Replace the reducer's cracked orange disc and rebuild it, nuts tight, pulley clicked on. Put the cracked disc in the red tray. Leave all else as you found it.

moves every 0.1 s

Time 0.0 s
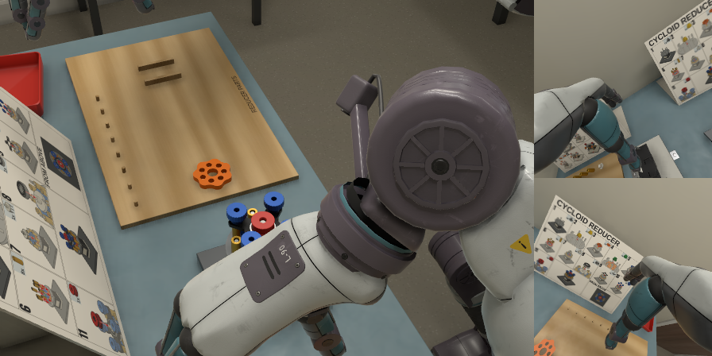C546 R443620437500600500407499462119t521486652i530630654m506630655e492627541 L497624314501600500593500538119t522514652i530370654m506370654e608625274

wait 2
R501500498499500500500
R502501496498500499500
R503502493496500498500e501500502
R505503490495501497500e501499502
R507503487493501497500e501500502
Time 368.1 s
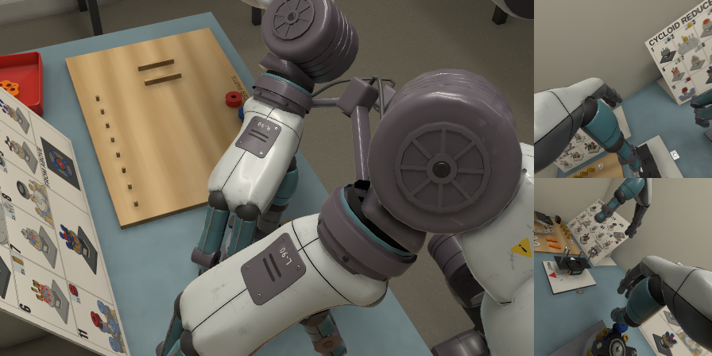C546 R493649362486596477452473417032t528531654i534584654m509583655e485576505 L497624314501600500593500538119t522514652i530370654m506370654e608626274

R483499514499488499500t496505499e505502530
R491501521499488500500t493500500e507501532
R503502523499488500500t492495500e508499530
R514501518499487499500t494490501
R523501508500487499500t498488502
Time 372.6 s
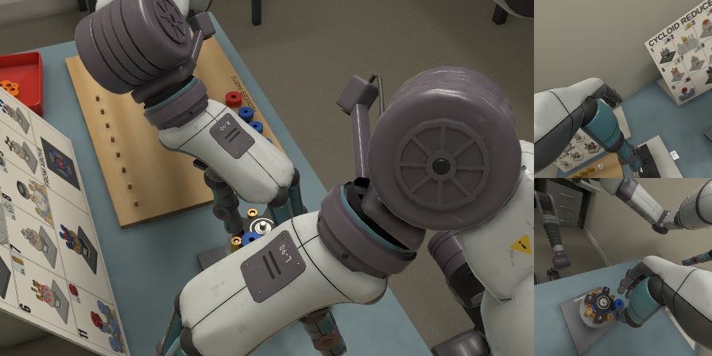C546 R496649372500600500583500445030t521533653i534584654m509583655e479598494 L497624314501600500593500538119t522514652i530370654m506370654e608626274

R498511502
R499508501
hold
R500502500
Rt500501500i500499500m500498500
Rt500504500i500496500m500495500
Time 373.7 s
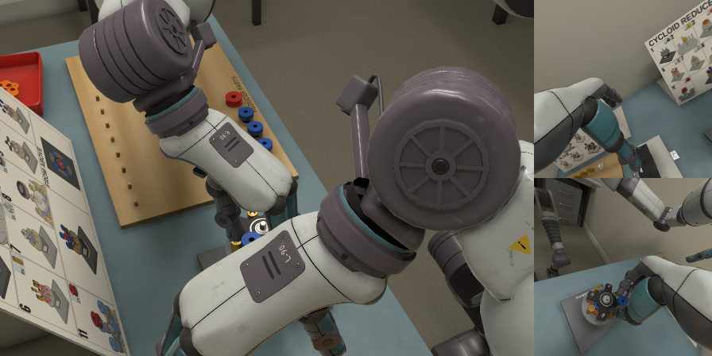C546 R496652372500600500583500444018t522538653i534577654m509576655e479600495 L497624314501600500593500538119t522514652i530370654m506370654e608626274

Rt500498500i500496500m500500499
Ri500498500m500501499
Rt500507498i499498499m500495498
Rt501515497i499495498m499491498
Rt501513497
Rt501513497i499494498m499492497
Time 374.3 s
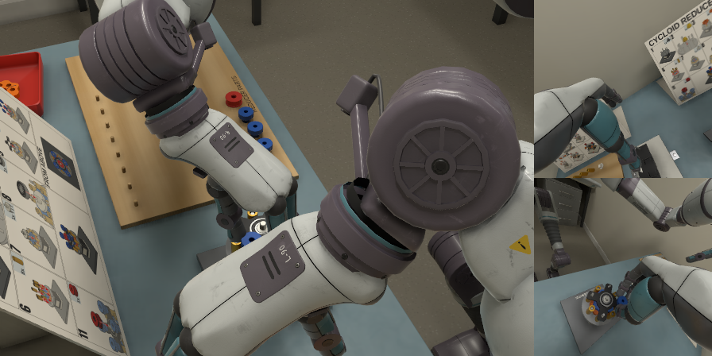C546 R496652372500600500583500444014t522540653i534575654m509573655e479600495 L497624314501600500593500538119t522514652i530370654m506370654e608626274

hold
Rt501513496i499493498
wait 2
R500500500501519500500e503489518
R500500500501538500500
R501499501500544500500t501514496i498493498m500493497e509472536 Le501499499
R501500501499542500500t501516495i498492497m500492496
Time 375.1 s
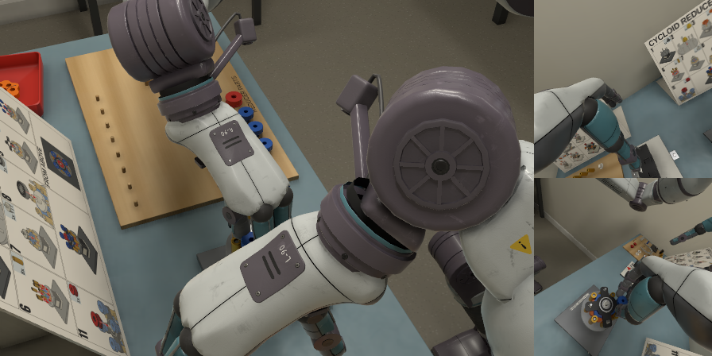C546 R496652373500600501553501415013t521540652i534574654m508573654e481593504 L497624314501600500593500538119t522514652i530370654m506370654e608625274

R501499500498539500500t502518495i498491497m500490496e513461523
R501499500498535501500t502519494
R501499500499532501500
R501499500499531500500
R501499500500531500500e507478498
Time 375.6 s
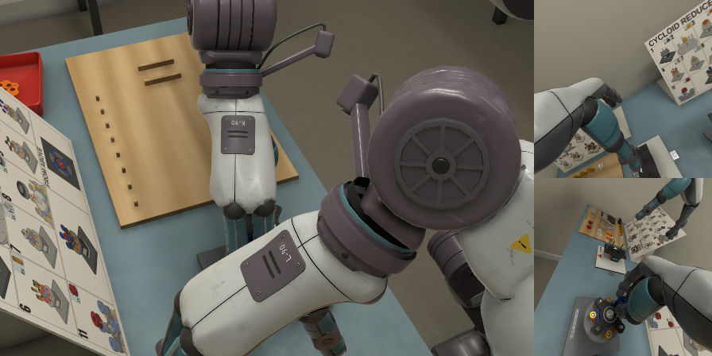C546 R496652373500600500499500400013t521540653i534574654m509572655e487574510 L497624314501600500593499538119t522514652i530370654m506370654e608626274

R502499499500531501500e499499496
R502499499500533501500e493515492
R502499499500537501500e488527487
R502499499500541501500e489521476
R501499499500545501500
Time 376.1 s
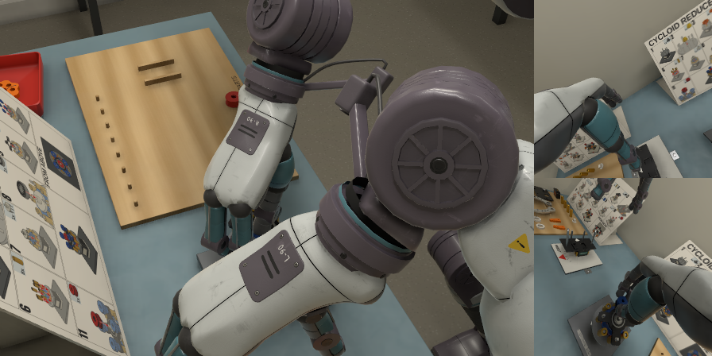C546 R496652373501600500435501424013t520540652i534574654m509573655e484580504 L496624314501600500593499538119t522514652i530370654m506370654e608625274

R502499498501547501500e499486453
R501499498501548501500t505519494m499488494
R501499499501549501500e505483443
R500499499502549501500e509479442
R500499499502549500500t510519495m499485494e512481442
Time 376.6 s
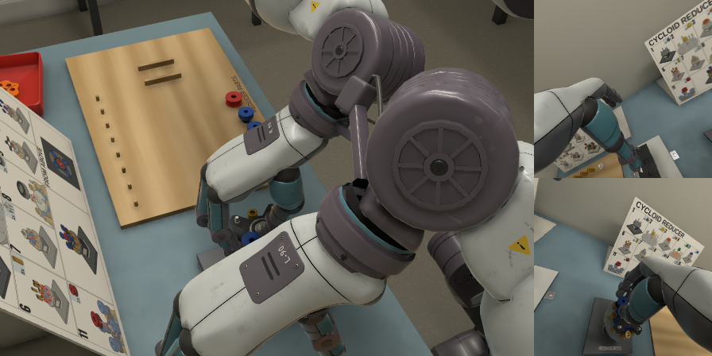C546 R496652372501600498401501490013t515541652i534573654m509575655e485574480 L497624314501600500593499538119t522514652i530370654m506370654e608625274

R501498498502549500500t512519494m500487494
R501499498502549501500t514519495i498491497m500490496e514486450
R500499498502549500500e517482454
R501498499502545500500t509514496i498494498m499491496e516484462
R501499498502529500500t502505499i500499500m499496499
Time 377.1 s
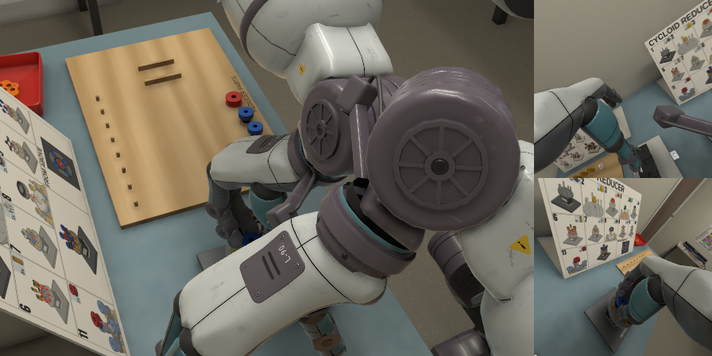C546 R496652373501600499433502574011t515541652i534574654m509572654e491567458 L497624314501600500593499538119t522514652i530370654m506370654e608625274

Rt499500500i500500499m500502500
R499499498t501498500i500500499
Ri500501500m500501500
Rt502499500m500501500
Rt501497500i500503500m500504500
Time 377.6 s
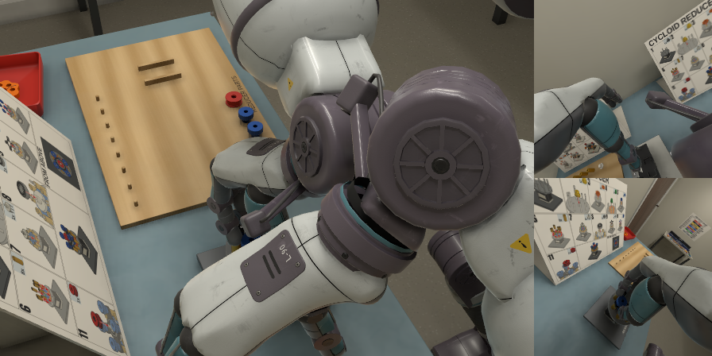C546 R496652372500600500440500580016t514539652i535576654m509575655e492567455 L497624314501600500593500538119t522514652i530370654m506370654e608625274

Rt503492501i499508500m501510500
Rt505493501i499508500m500511499
Rt505497501i499505501m500507500
Rt504500500i500501500m500501500
Rt502501500m500498500
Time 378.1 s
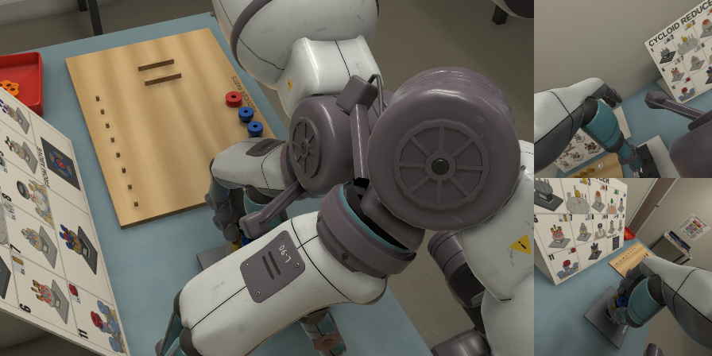C546 R496652372500600500440500580032t520532653i534584655m509585654e492567455 L497624314501600500593500538119t522514652i530370654m506370654e608625274

Ri500499500m500498500
hold
R500499500t501500500
hold
hold
hold
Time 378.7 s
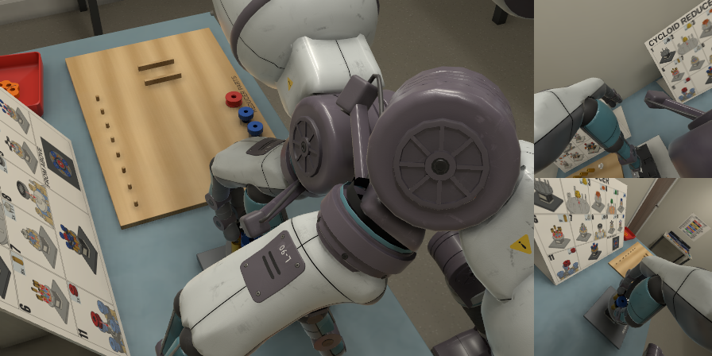C546 R496651372500600500440500580030t521533653i534583655m509583654e492566455 L497624314501600500593500538119t522514652i530370654m506370654e608625274

R499501500499479500500e499494513
R499501501499458500500
R500500502500447500500e495492538
R501500502499446500500
R501500501499446500500e492501553
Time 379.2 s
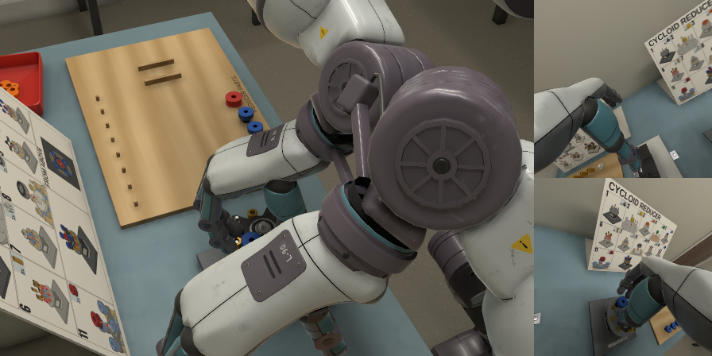C546 R496652372501600501403501526030t521533653i534583655m509583654e490564469 L497624314501600500593500538119t522514652i530370654m506370654e608625274

R500500501499450500500t500501500i500498500m500499500
R500500501498468500500t500504500i500494500m500495500
R500500501498487500500
Rt500504500i500494500m500495500
Rt500503500i500494500m500495500
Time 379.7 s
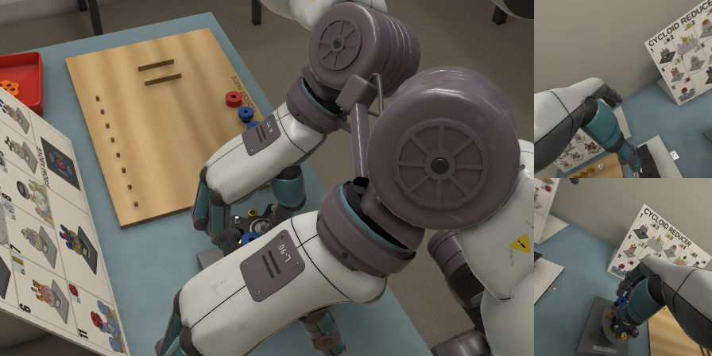C546 R496652372500600500402500478020t521537653i534576655m509578654e488566484 L497624314501600500593500538119t522514652i530370654m506370654e608625274

Rt500500501i500494500m500495500
Rt500498500i500499499m500495500
Rt501505499i499497499m500499499
Rt501514496i498493497m499496497
Rt502520494i498489497m499492496
Rt502517495m499492497
hold
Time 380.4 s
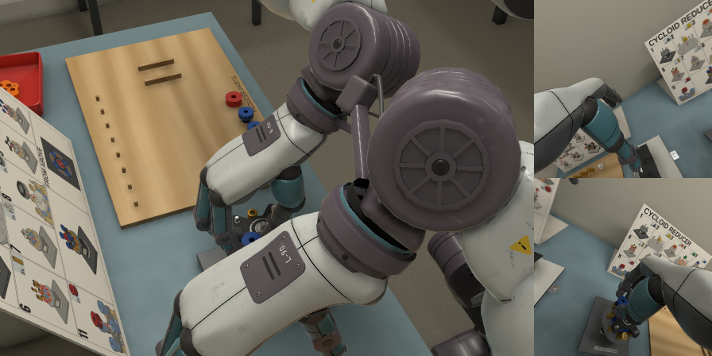C546 R496652372500600500402500478015t521539653i534573655m508574654e488567484 L497624314501600500593499538119t522514652i530370654m506370654e608625274

hold
hold
R500500500500516500500t502517495i498490496e504493481
R500500500500532500500
R500500499501540500500e507493457
R500500499501540500500t503519494i498490496m500492496
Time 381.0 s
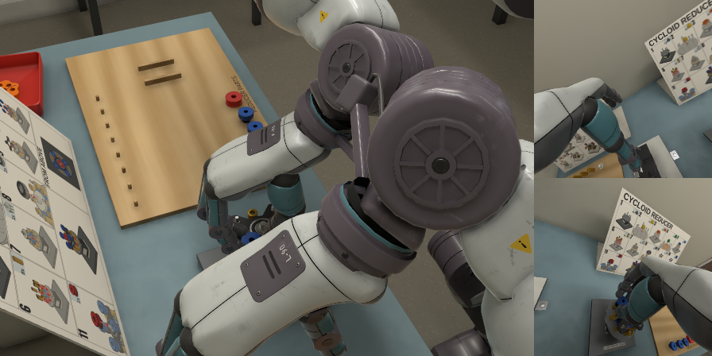C546 R496652372501600499401501515013t519540652i534572654m508574654e489565473 L497624314501600500593499538119t522514652i530370654m506370654e608625274

R500499500501540500500t505518495e507499461
R500499501501540500500i498492497
R500499501502540500500t509517495m500490496
R501499501502537500500e505505473
R501499501501524500500t514518495m499488495
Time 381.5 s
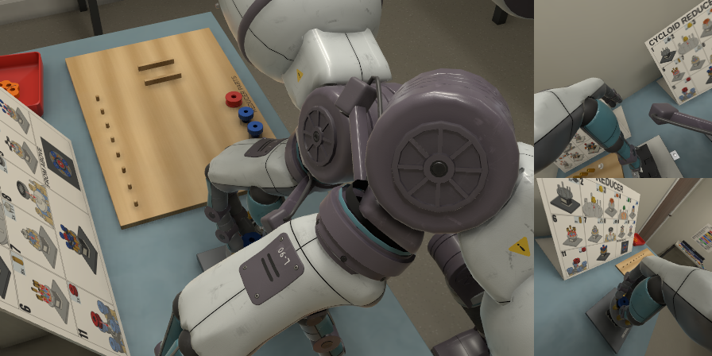C546 R496652372500600499434501575012t512540651i534569653m510577655e492566457 L496624314501600500593499538119t522514652i530370654m506370654e608625274

R502499502501510500500
Rt508517495i498495499m498485494
hold
Rt504513497i498497499m499489496
Rt501504499i500499499m500496499
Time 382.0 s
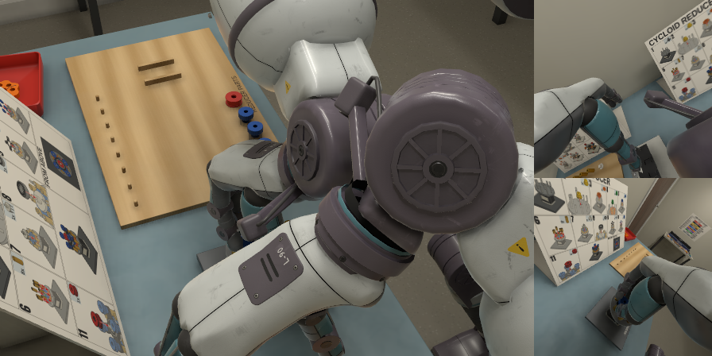C546 R495652371500600500440500580012t521540653i534568654m508578655e492566455 L496624314501600500593499538119t522514652i530370654m506370654e608625274

Rt500499500i500500499m501500500
Ri500500499m501501500
Ri499499499m500502500
Rt499500500i499499500
Rt499498500i500501500m500503500
Rt500494500i500508500m500505500
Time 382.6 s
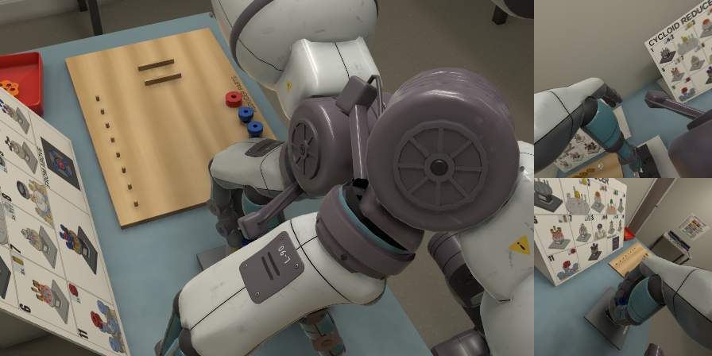C546 R496652372500600500441500581018t521537653i535572654m509580655e492566455 L497624314501600500593499538119t522514652i530370654m506370654e608625274

Rt500493500i500512500m500504500
Rt501496500i500512500
Rt501500500i499505500m500500499
Rt500501500
Ri499498501
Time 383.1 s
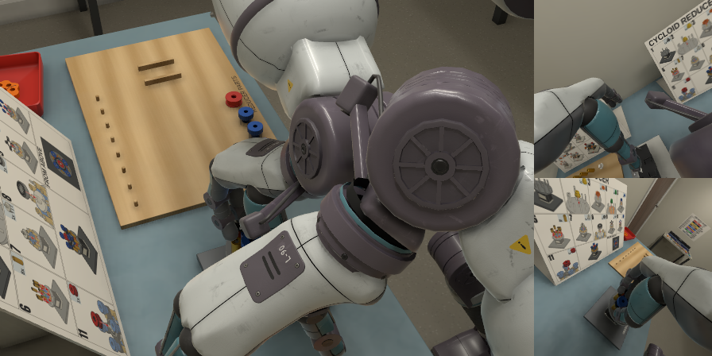C546 R496652372500600500441500580031t521533653i534584654m509583654e492566455 L497624314501600500593499538119t522514652i530370654m506370654e608625274

Ri500499501
hold
hold
R500499500
hold
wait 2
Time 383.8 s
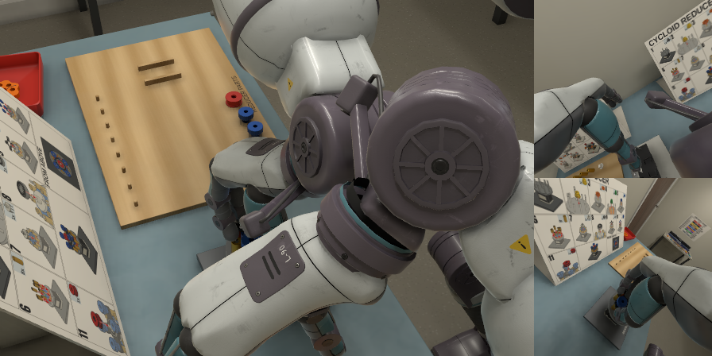C546 R496652372500600500441500580030t521532653i534583655m509583654e492566455 L497624314501600500593500538119t522514652i530370654m506370654e608625274

R500492500
R500485501500498500500i500499500m500499501
R500480508499488500500t500502500i500498500m500499500
R501482516499475500500t501506499i499496499m500497499
R501488526500461500500t500500501i500499500m500499500e495487554
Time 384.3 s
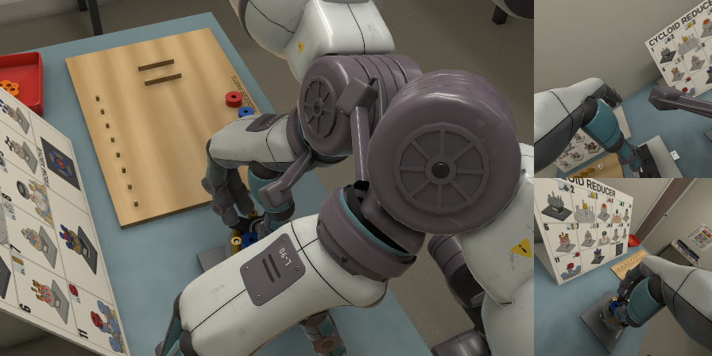C546 R496645375500600499427500569027t521535653i534581655m509582654e492562463 L497624314501600500593499538119t522514652i530370654m506370654e608625274

R502496533500452500500i500501500m500501500e494493568
R502500536500448499500e493502581
R502500535499448499500m500501500e495511589
R501500534499449499500e500518593
R502500533499451500500e505525593
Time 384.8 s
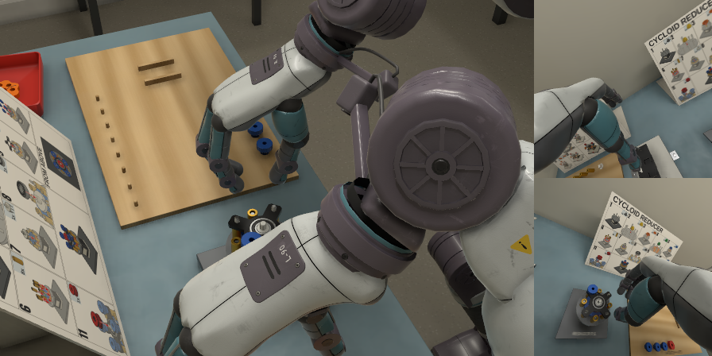C546 R497644392500600501401500485029t521533654i534582655m509583654e490564503 L497624314500600500593500538119t522514652i530370654m506370654e608625274

R501500531499454499500e510529589
R501500529498457499500e514534583
R501501527498459499500e518533574
R500502526499461499500e519531562
R500502524499464498500e519527551
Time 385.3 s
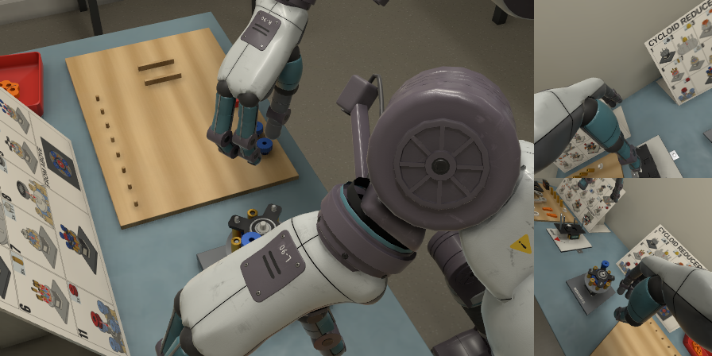C546 R498644407499600501440500420029t521533654i534582655m509583654e497579542 L497624314501600500593500538119t522514652i530370654m506370654e608625274

R500504522499465498500e517525542
R500509522499466498500e513530533
R499512522500466498500e507538525
R499515522500466498500
R499517522500466498500
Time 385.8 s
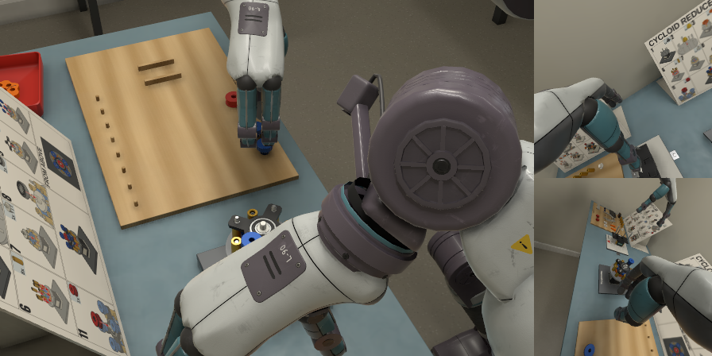C546 R498649419499600500498500400029t521533654i534582655m509583654e503595558 L497624314501600500593500538119t522514652i530370654m506370654e608625274

R500519522500466498500
R501521523500464498500e498519501
R501523525501461499500e495518496
R500525527501458499500e492516492
R501527528501456498500e489515487
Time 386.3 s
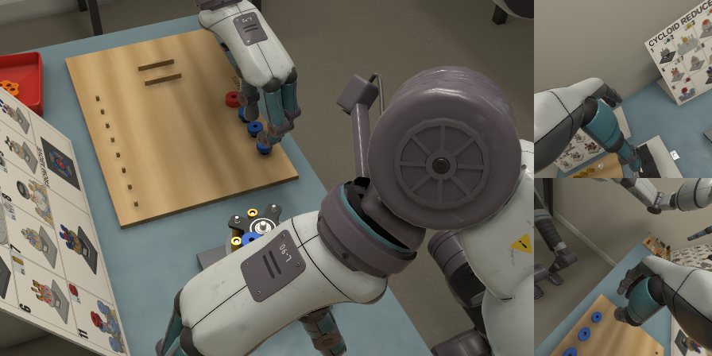C546 R499659432498600499561500421029t521533654i534582655m509583654e502605559 L497624314501600500593500538119t522514652i530370654m506370654e608625274

R501528527501456498500e487511483
R500526519502468499500e489509486
R500523510502484499500
R501515503
hold
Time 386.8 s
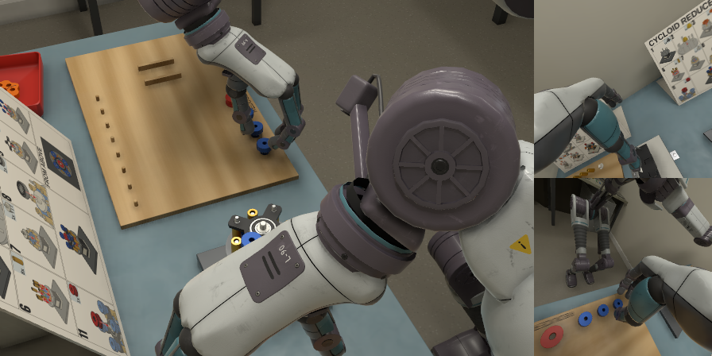C546 R499671440500600499590500457029t521533654i534582655m509583654e499610555 L497624314501600500593500538119t522514652i530370654m506370654e608625274

R500501500501500500500
hold
hold
R500505500
R500511500
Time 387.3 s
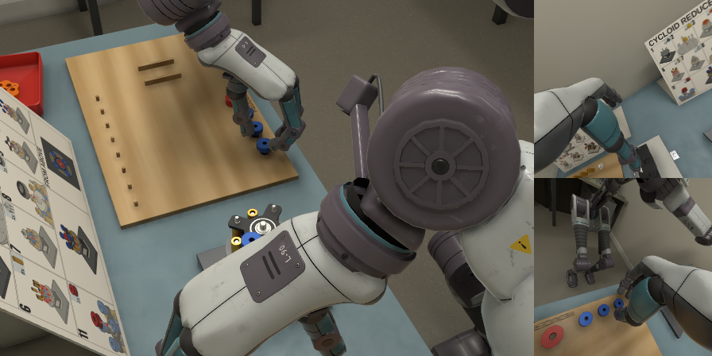C546 R499672440500600500590500457029t521533654i534582655m509583654e498610555 L497624314501600500593500538119t522514652i530370654m506370654e608625274

R501513499
R501510499
R500505500
R500502501
hold
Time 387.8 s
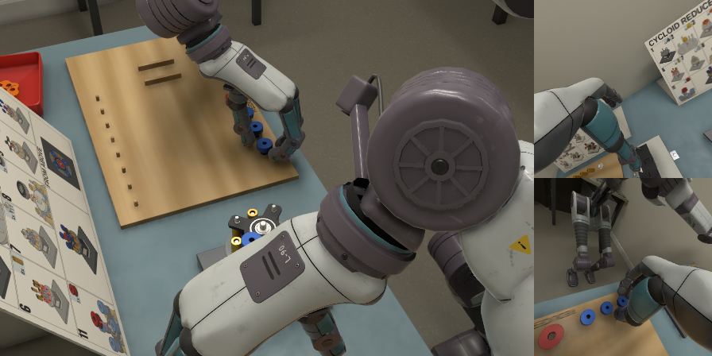C546 R499676440500600500590500457029t521533654i534582655m509583654e498612554 L497624314501600500593499538119t522514652i530370654m506370654e608625274

Rt500503499i500499500m500499500
Rt500507499i500495500m500496500
Rm500495500
Rt500504500i500495500m500495500
Rt500503500i500495500m500495500
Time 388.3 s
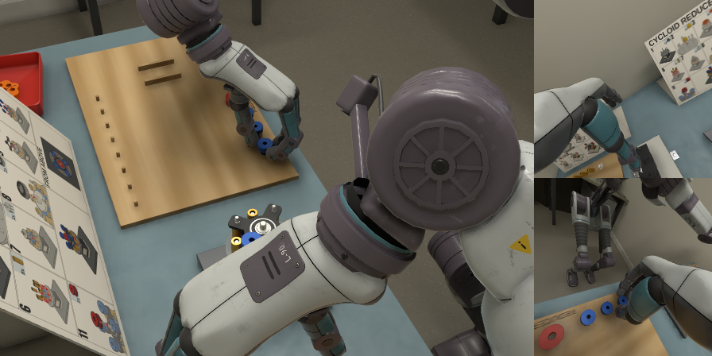C546 R499677440500600500590500457018t521539653i534577655m509578655e498612554 L497624314501600500593500538119t522514652i530370654m506370654e608625274

Rt500498500i500495500m500501500
Ri500497500m500501500
Rt501505499i500499499m500498499
Rt501509498i499498498m500495498
Rt501506499i499499499m500496499
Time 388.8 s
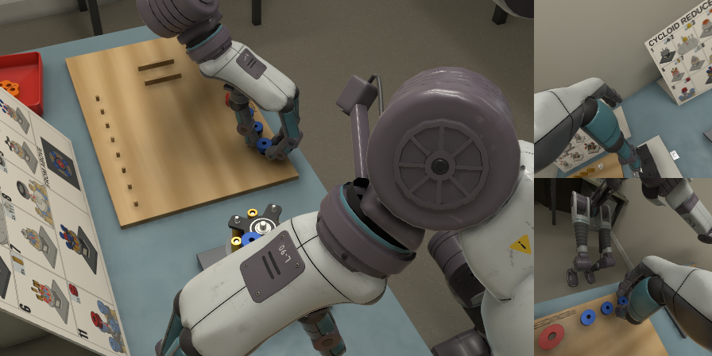C546 R499677440500600500590500457016t521539653i534574654m509577654e498612554 L497624314501600500593499538119t522514652i530370654m506370654e608625274

Rt500505499i499497499
Rt500506499m500496499
Rt500507498i500496499
Rt500508498
Rm499496498
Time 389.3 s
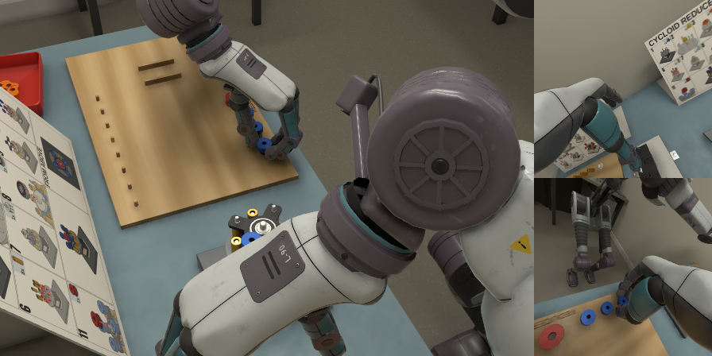C546 R499677440500600500590500457015t521540653i534574654m509577654e498612554 L497624314501600500593500538119t522514652i530370654m506370654e608625274

Rm499495498
Rt501508498
Rt501509498i499496499
R500496500
R500491499
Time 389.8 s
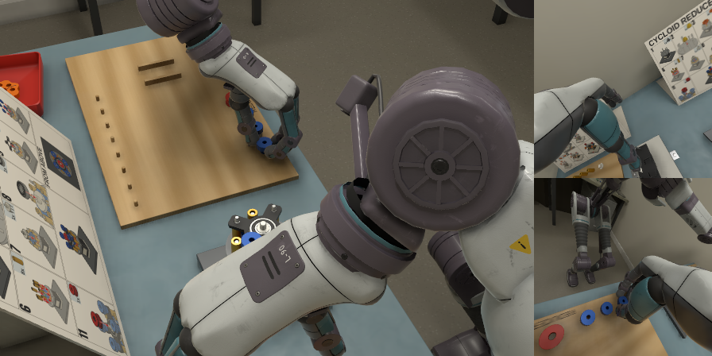C546 R499676440500600500590500457014t521540653i534574654m508576654e498612554 L497624314501600500593499538119t522514652i530370654m506370654e608625274

R499481498e499491498
R499471496e498487496
R497463483500497500500t501509497e490484484
R495460467500495500500e480482465
R493460455501493500500t501510497i499495498m500495498e474482452
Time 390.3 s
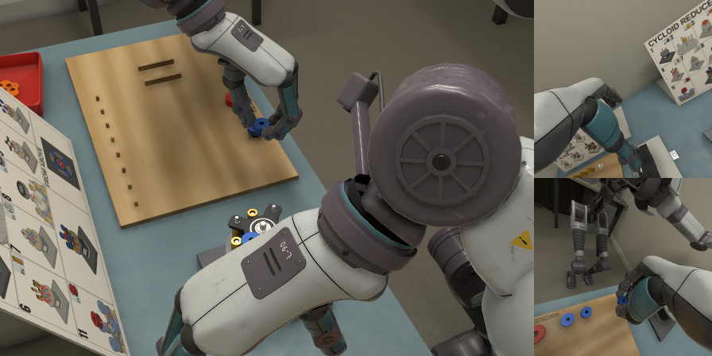C546 R498661433500600500592500460014t521540653i534574654m508576654e494606548 L497624315501600499593500538119t522514652i530370654m506370654e608625274

R493460451501493500500e475480447
R493465449500492500500e477481443
R492470445500492500500e479483439
R492482442500491500500e481489435
R491492438500491500500e484493431
